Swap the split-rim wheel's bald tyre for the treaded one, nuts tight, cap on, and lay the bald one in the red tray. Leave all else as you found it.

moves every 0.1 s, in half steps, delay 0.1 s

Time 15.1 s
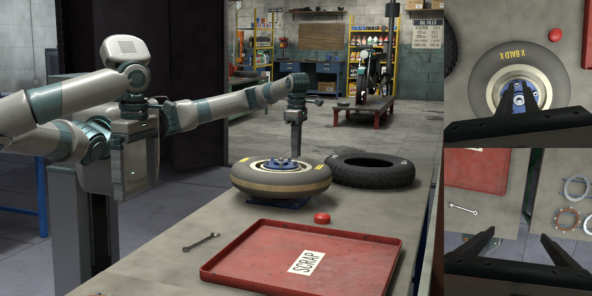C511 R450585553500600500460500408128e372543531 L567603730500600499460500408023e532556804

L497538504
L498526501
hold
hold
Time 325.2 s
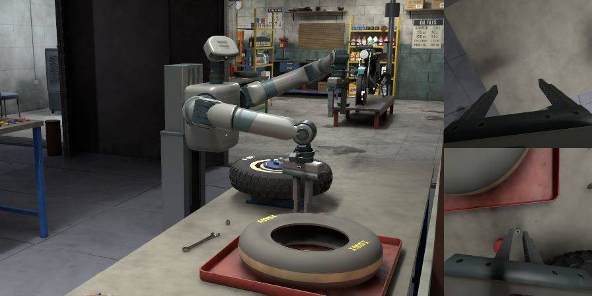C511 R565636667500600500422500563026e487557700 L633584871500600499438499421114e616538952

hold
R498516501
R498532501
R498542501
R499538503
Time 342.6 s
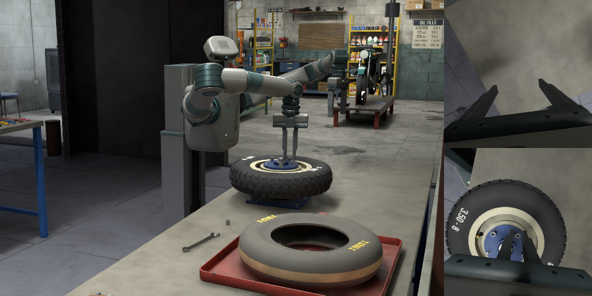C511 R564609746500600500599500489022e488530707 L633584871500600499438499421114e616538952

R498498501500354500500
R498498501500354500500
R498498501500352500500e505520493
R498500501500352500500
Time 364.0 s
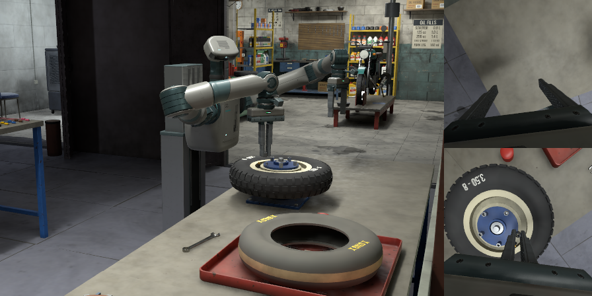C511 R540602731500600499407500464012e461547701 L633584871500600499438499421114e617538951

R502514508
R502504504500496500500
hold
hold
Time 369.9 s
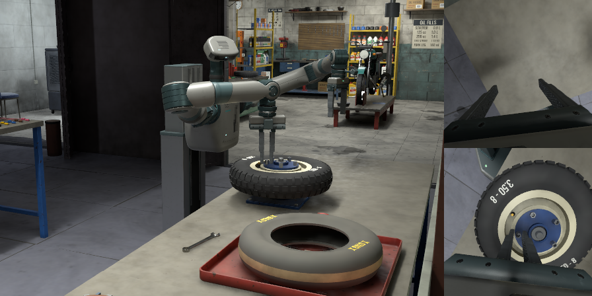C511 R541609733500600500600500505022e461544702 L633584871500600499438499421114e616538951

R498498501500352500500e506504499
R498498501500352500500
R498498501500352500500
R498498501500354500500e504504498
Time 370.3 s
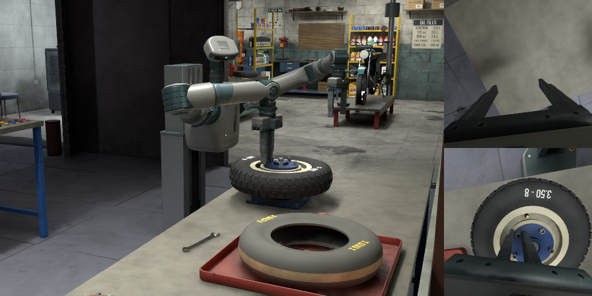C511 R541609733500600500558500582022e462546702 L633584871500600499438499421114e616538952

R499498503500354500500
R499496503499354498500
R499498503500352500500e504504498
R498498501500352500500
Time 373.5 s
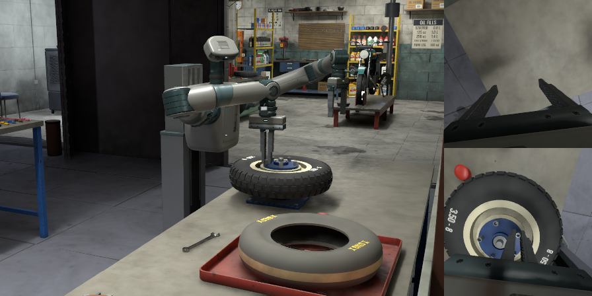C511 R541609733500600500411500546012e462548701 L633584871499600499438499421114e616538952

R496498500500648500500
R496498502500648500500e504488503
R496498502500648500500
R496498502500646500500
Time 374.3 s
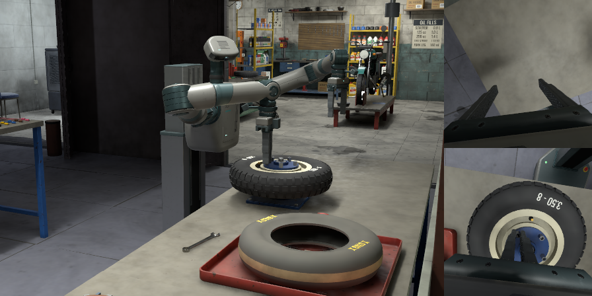C511 R541609733500600500549500587012e462546702 L633584871499600499438499421114e616538952

R496498502500648500500
R496498502500648500500
R497498504500648500500e501488502
R497498504500648500500
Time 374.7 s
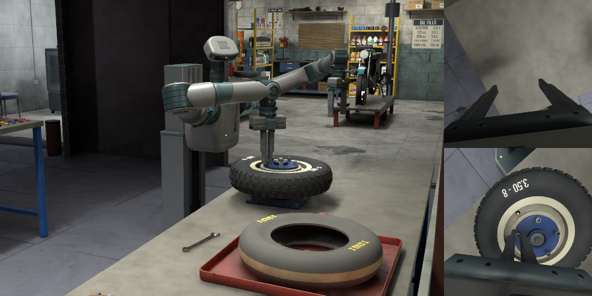C511 R541609733500600500597500525012e462545702 L633584871500600499438499421114e616538951

R497498504500640500500
R497498504500604500500e501490502
hold
hold
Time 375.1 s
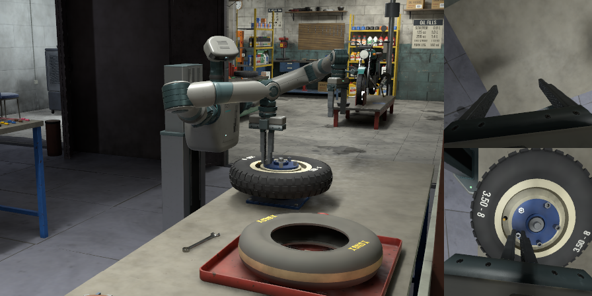C511 R541609733500600500588500452012e461544702 L633584871500600499438499421114e616538951

hold
hold
hold
R499498503500498500510
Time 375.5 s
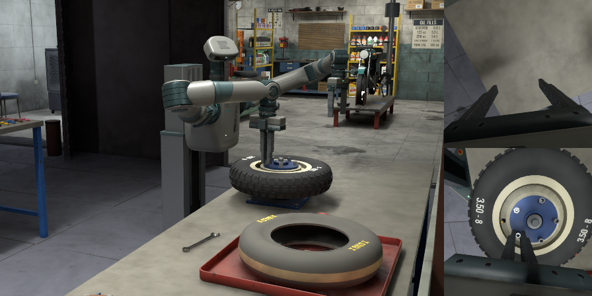C511 R541609733500600500582500443012e461543702 L633584871500600499438499421114e616538951

R499498503500490500500
R499498503500452500500
R498498501500410500500
R498498501500378500500e504504498
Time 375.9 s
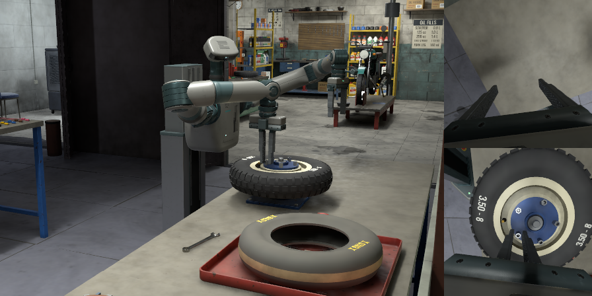C511 R541609733500600500586500448022e461543702 L633584871500600499438499421114e616538951

R498498501500362500500
R499498503500356500500
R499498503500354500500e505508497
R499498503500354500500
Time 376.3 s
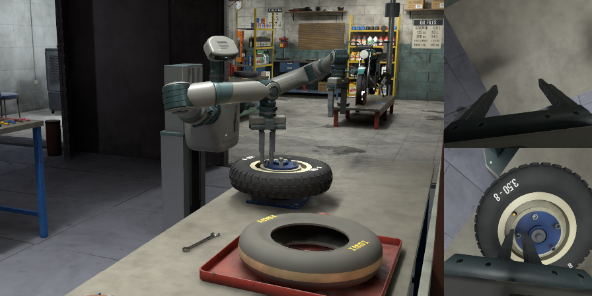C511 R541609733500600500597500525022e462544702 L633584871500600499438499421114e616538952

R498498501500352500500e504506498
R498498501500352500500
R498498501500352500500
R498498501500354500500e501508497
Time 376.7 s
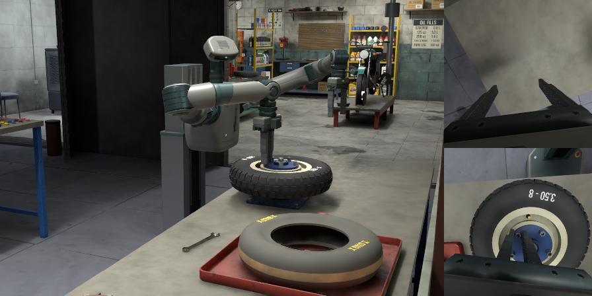C511 R541609733500600500549500587022e462546702 L633584871500600499438499421114e616538952

R499498503500354500500
R499498503500354500500e502502499
R499498503500352500500
R498498501500352500500
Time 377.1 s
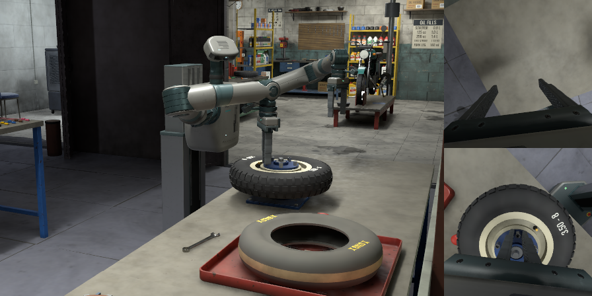C511 R541609733500600500472500596022e462547701 L633584871500600499438499421114e616538952

R498498501500352500500e502502499
R498498501500354500500
R499498503500354500500
R499498503500354500500
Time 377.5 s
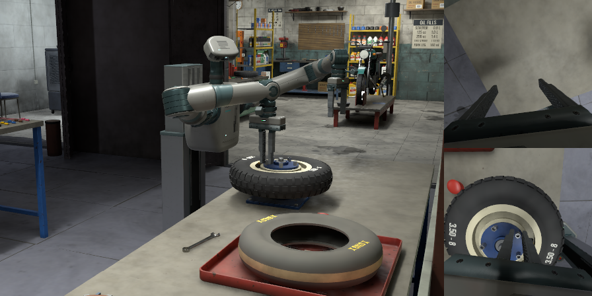C511 R541609733500600500412500547022e462548701 L633584871500600499438499421114e616538951

R498498501500352500500e506506499
R498498501500352500500
R498498501500352500500
R499498503498352501500e508504498
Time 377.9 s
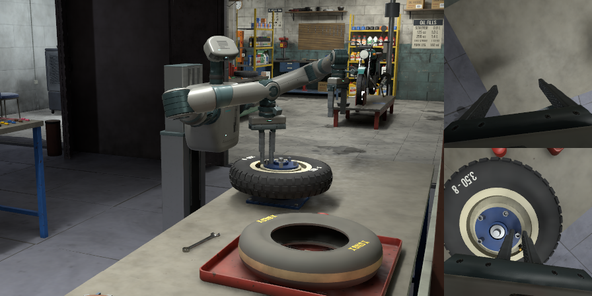C511 R541609733500600500405500469022e462549701 L633584871500600499438499421114e616538952

R499498503498354501500
R499498503498354501500e506498499
R498498501500360500500
R498498501500396500500
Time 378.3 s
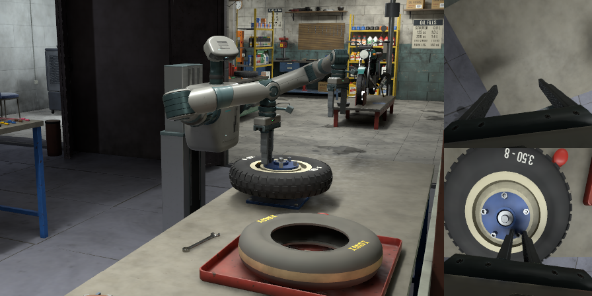C511 R541609733500600500456500410022e463550701 L633584871500600499438499421114e616538952

R498498501500438500478
hold
R498498501500496500500
R498498501500540500500
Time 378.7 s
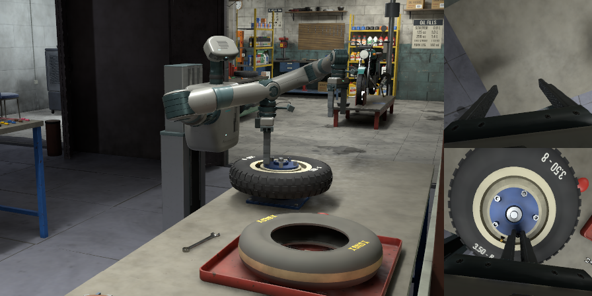C511 R541609733500600500490500400012e463551700 L633584871500600499438499421114e616538952

R498498501500586500500e503494501
R498498501500622500500
R498498501500640500500
R498498501500646500500e501490502
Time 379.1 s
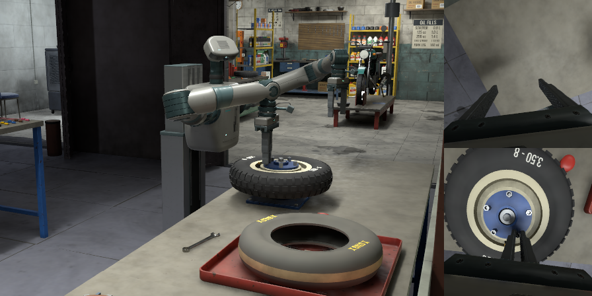C511 R541609733500600500449500414012e462550701 L633584871500600499438499421114e616538952

R498498501500648500500
R498498501500648500500
R498498501500648500500
R498498501500648500500e504488503
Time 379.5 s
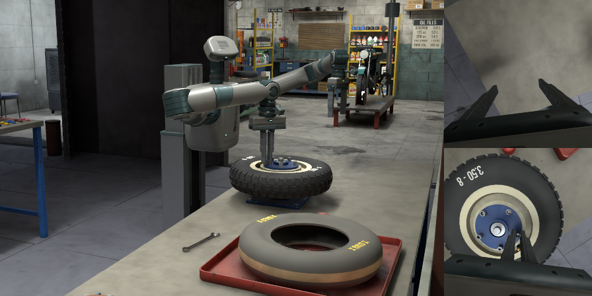C511 R541609733500600500403500477012e462549701 L633584871499600499438499421114e616538952

R498498501500648500500
R498498501500648500500
R498498501500648500500
R496498502500646500500e501490502
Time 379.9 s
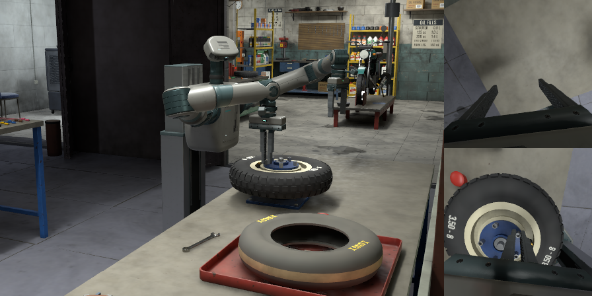C511 R541609733500600500416500554012e462548701 L633584871500600499438499421114e616538952

R496498502500646500500
R496498502500648500500
R496498502500648500500e501490502
R496498502500648500500
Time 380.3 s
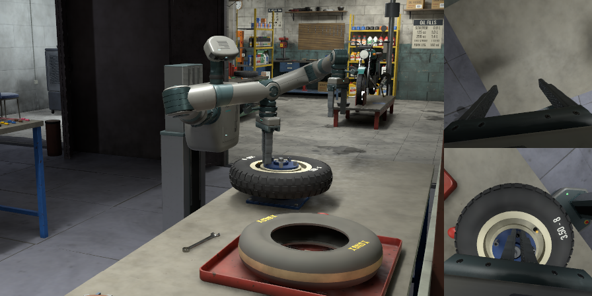C511 R541609733500600500481500598012e462547701 L633584871499600499438499421114e616538952

R496498502500648500500
R496498502500648500500e501488502
R496498502500648500500
R496498502500648500500
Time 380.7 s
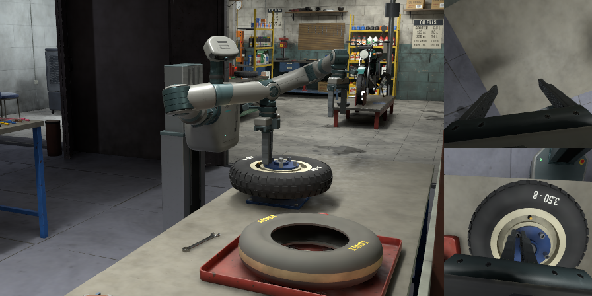C511 R541609733500600500558500582012e462546701 L633584871500600499438499421114e616538952

R496498502500648500500e502486504
R496498502500648500500
R496498502500648500500
R497498504500648500500
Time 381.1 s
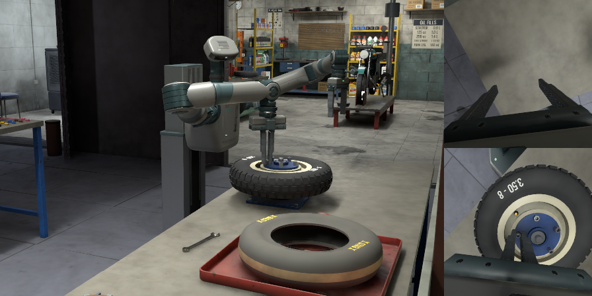C511 R541609733500600500599500515012e461545702 L633584871499600499438499421114e616538952

R497498504500640500500e504488503
R497498504500602500500
R497498504500560500500
hold
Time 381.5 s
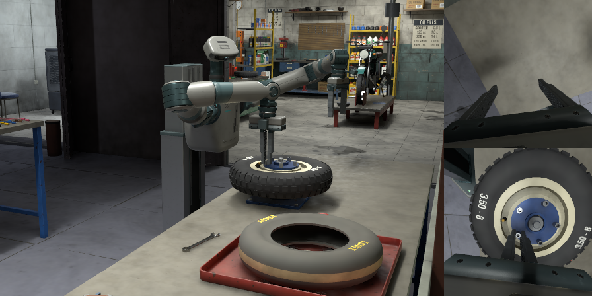C511 R541609733500600500586500449012e461543702 L633584871500600499438499421114e616538952

hold
hold
hold
R497498504500498500510
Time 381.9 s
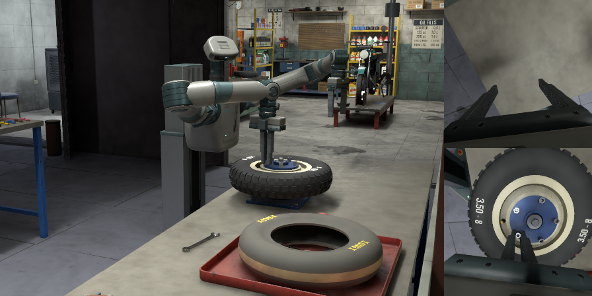C511 R541609733500600500582500443012e461543702 L633584870500600499438499421114e616538952

R497498504500490500500
R498498501500452500500
R500498500500410500500
R500498500500376500500e504504498
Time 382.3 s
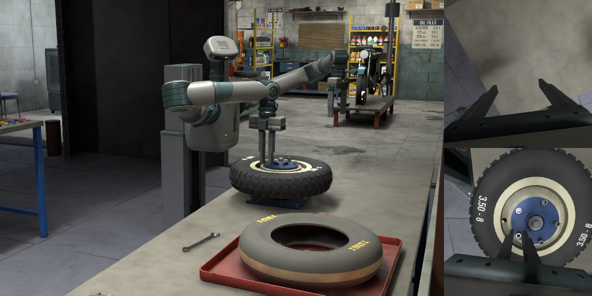C511 R541609733500600500588500453022e461543702 L633584871500600499438499421114e616538952

R498498501500362500500
R499498503499356498500
R499498503499354498500e504506498
R499498503500352500500
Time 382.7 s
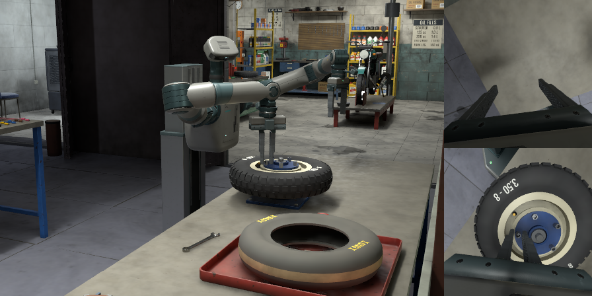C511 R541609733500600500597500525022e462545702 L633584871500600499438499421114e616538952

R498498501500352500500
R498498501500352500500e504506498
R498498501500354500500
R498498501500354500500
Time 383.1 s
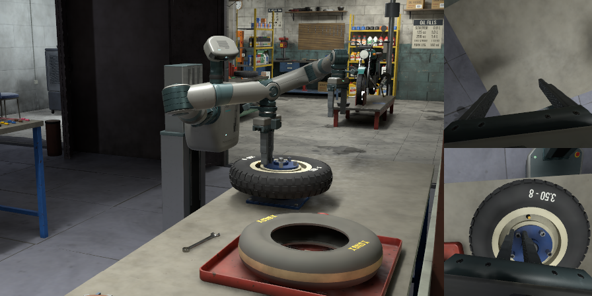C511 R541609733500600500549500587022e462546702 L633584871500600499438499421114e616538952

R499498503500354500500e504504498
R499498503500352500500
R499498503500352500500
R499498503500352500500e504504498
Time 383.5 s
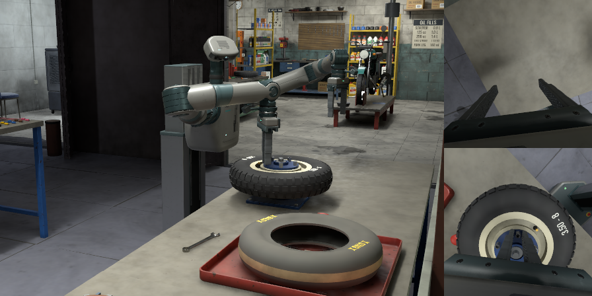C511 R541609733500600500472500596022e462547701 L633584871500600499438499421114e617538952

R498498501500354500500
R498498501500354500500
R498498501500354500500
R498498501500352500500e504506498
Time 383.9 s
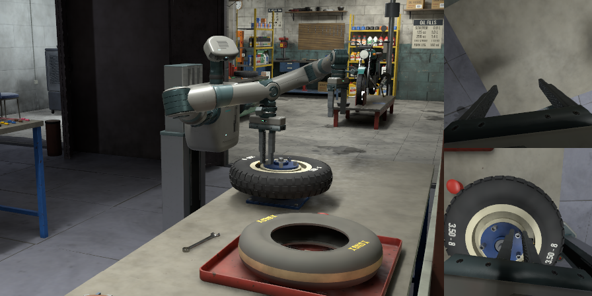C511 R541609733500600500412500547022e462548701 L633584871500600499438499421114e616538952

R498498501500352500500
R499498503500352500500
R499498503500354500500e504504498
R499498503500354500500
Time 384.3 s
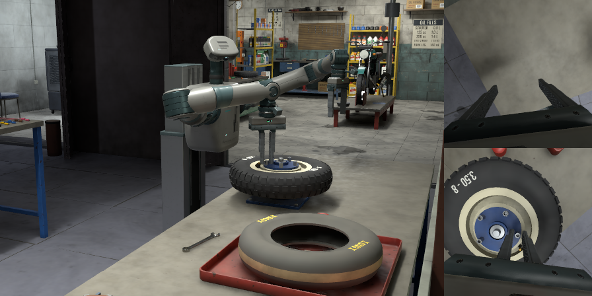C511 R541609733500600500405500469022e462550701 L633584871500600499438499421114e616538952

R498498501500354500500
R498498501500352500500e506504499
R498498501500360500500
R498498501499396498500
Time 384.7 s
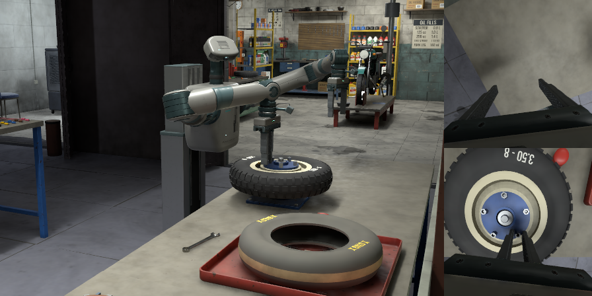C511 R541609733500600500456500410022e462551700 L633584871500600499438499421114e616538952

R498498501499438498478
hold
R499498503498496501500
R498498501498542501500e505490502
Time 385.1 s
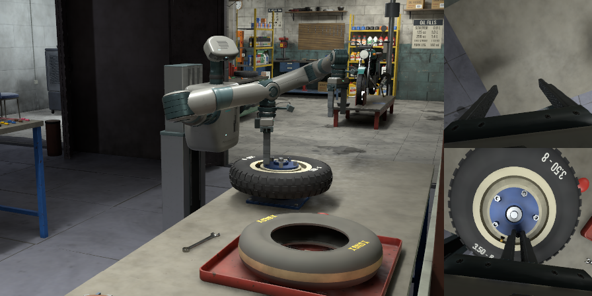C511 R541609733501600500491500400012e462552700 L633584871500600499438499421114e616538952

R498498501500588500500
R498498501500624500500
R498498501500640500500e501488502
R498498501500646500500
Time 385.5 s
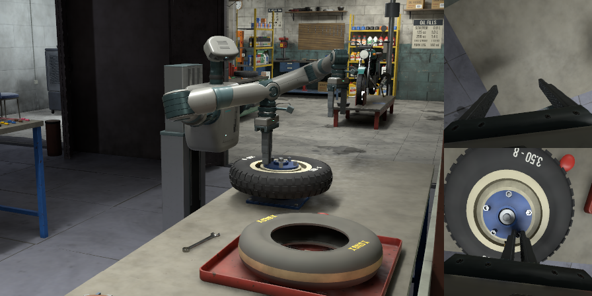C511 R541609733500600500448500415012e462551701 L633584871499600499438499421114e616538952

R498498501500648500500
R498498501500650500500
R498498501500650500500e503492501
R498498501500650500500
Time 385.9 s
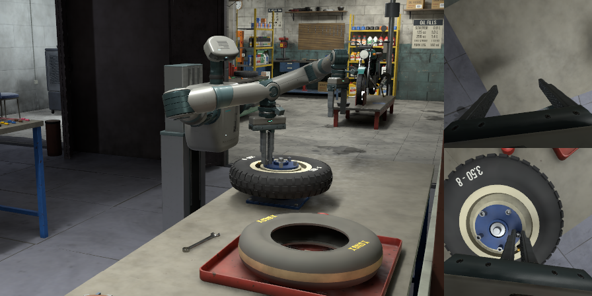C511 R541609733500600500402500478012e462550701 L633584871500600499438499421114e616538952

R498498501500650500500
R498498501500650500500e501490502
R498498501500650500500
R496498502500650500500
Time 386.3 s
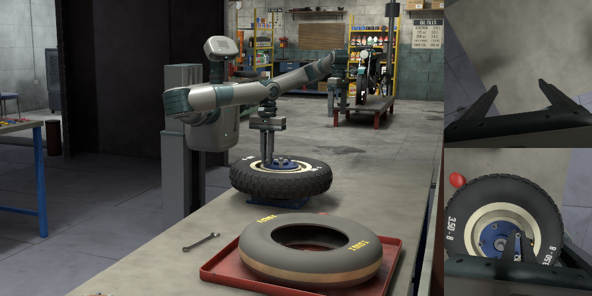C511 R541609733500600500417500556012e462549701 L633584871499600499438499421114e616538952

R496498502500650500500e501490502
R496498502500650500500
R496498502500650500500
R496498502500650500500e501490502
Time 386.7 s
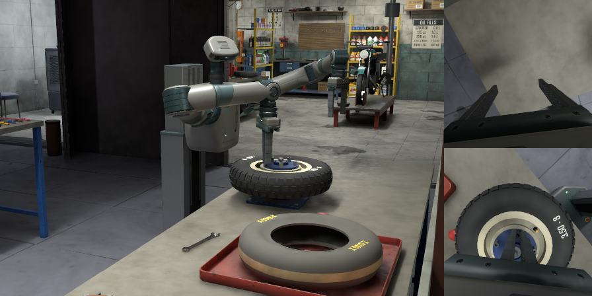C511 R541609733500600500484500599012e462547701 L633584871499600499438499421114e616538952

R496498502500650500500
R496498502500650500500
R496498502500646500500e501490502
R496498502500630500500
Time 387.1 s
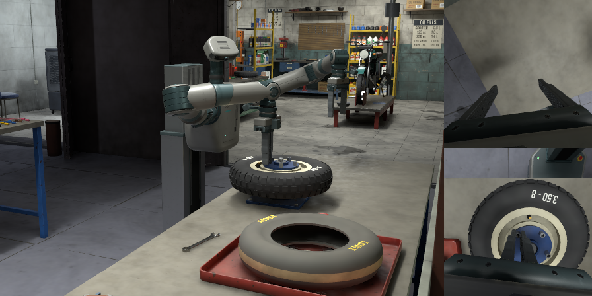C511 R541609733500600500561500579012e462546702 L633584871499600499438499421114e616538952

R496498502500608500500
R496498502500586500500
R497498504500568500500
R497498504500546500500
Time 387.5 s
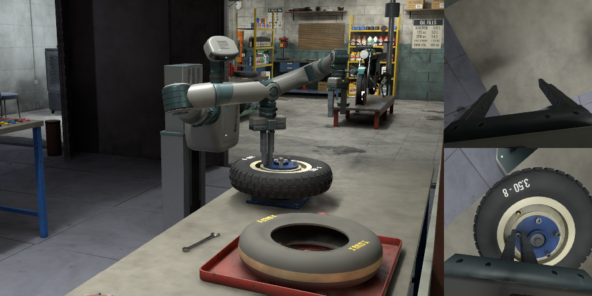C511 R541609733500600500593500536012e462545702 L633584871500600499438499421114e616538952

hold
R497498504500512500500
hold
hold
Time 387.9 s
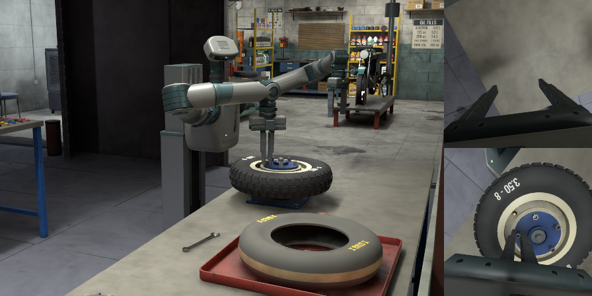C511 R541609733500600500598500518012e462545702 L633584871500600499438499421114e616538952

hold
R497498504500502500510
hold
hold
R498498501
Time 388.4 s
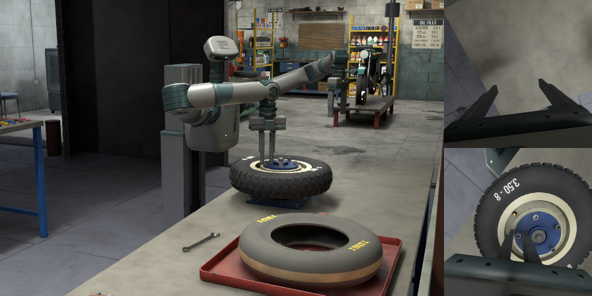C511 R541609733500600500599500517022e461545702 L633584871500600499438499421114e616538952

R498494501e504490503
R498474501
R503452496
R522446469
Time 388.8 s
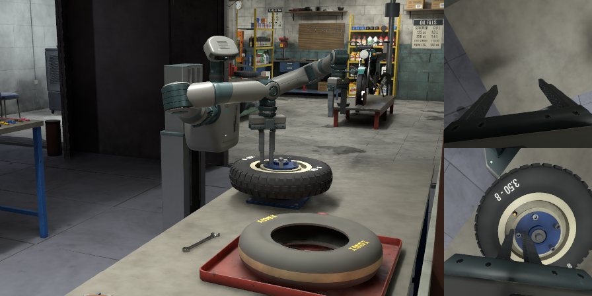C511 R541608733500600500599500516022e461545702 L633584871500600499438499421114e616538952

R544452437
R563470407
R574484390500500500540e551478503
R581494381500500500540
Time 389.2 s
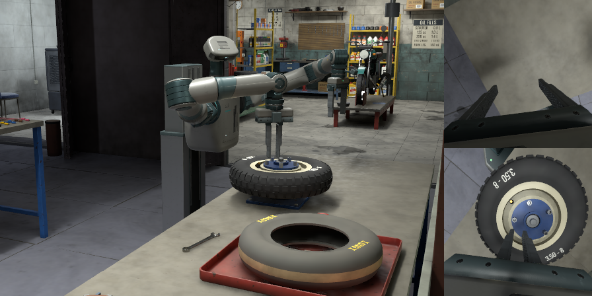C511 R548601723500600501599500517027e464542702 L633584871500600499438499421114e616538952

R582496378497500499527
R581498376
R583498377
R583500377
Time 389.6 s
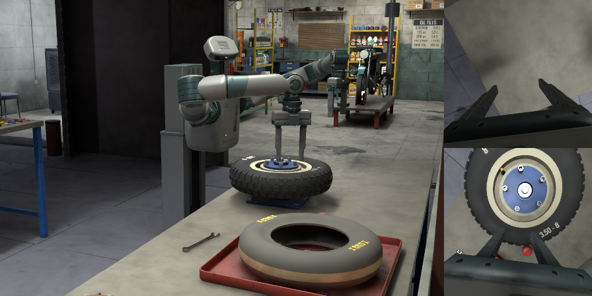C511 R560600704499600501599500516070e474539703 L633584871500600499438499421114e616538952

R583504377e604492515
R581520381e607500517
R577540387
R564572405
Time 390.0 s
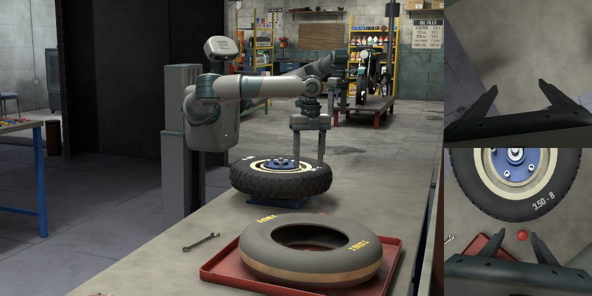C511 R573602684499600501599500516070e489538705 L633584871500600499438499421114e616538952

R551600425
R533622450
R519628470
R507612487
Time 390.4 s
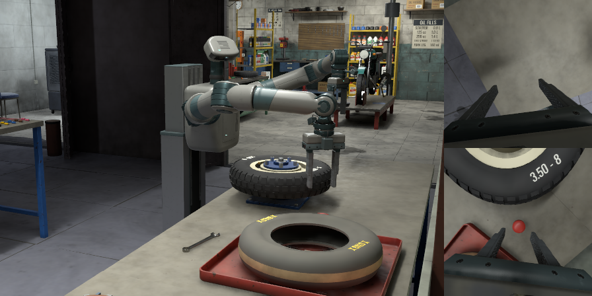C511 R581615673499600501599500516070e502544706 L633584871500600499438499421114e616538952

R501586497
R498552501
hold
hold
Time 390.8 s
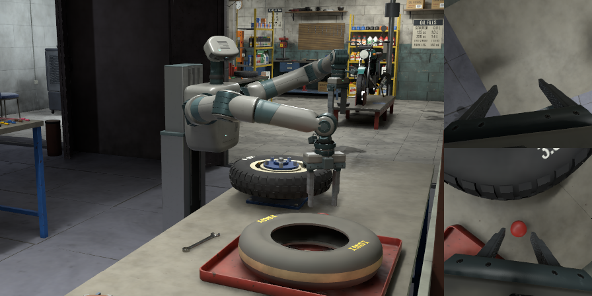C511 R582631671500600500599500516070e504551705 L633584871500600499438499421114e616538952

hold
hold
R502514504
R502530504
R502546504
